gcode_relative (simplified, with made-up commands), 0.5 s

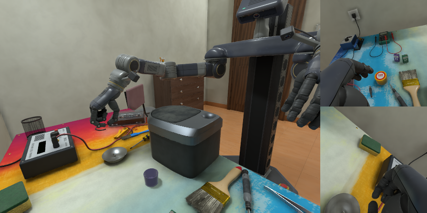R 761 -205 124, 0 0 -100, 100 -8 0, 0, tips 18 37 106, 18 57 108, 6 44 74, -10 40 66, -22 39 60. L 492 233 206, 24 -31 -92, -94 -32 -13, 96, tips 15 12 123, 21 -106 124, 4 -106 125, -13 -107 122, -28 -104 102. Camera 914 298 332, -59 -75 -29, -77 63 -6

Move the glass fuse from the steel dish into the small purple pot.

T1 G91 G1 X-0.5 Y0.0 Z-48.1
T2 G91 G1 X-0.1 Y-0.4 Z-48.1
